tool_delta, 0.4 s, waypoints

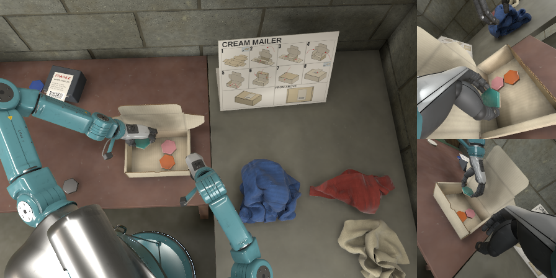R -45 1218 299, 0 100 0, -35 0 94, 29, tips 15 25 124, 21 69 126, 4 69 126. L -239 1287 426, -1 100 0, -96 -1 -29, 48, tips 14 -15 124, 21 -77 125, 4 -78 125. Base. Camera 1384, 0 95 32, 100 0 0

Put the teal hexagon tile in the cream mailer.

R500500500500500500500t500500500i500500500m500500500 L500493571501500500486t501483497i500511499m500506499 B500500500
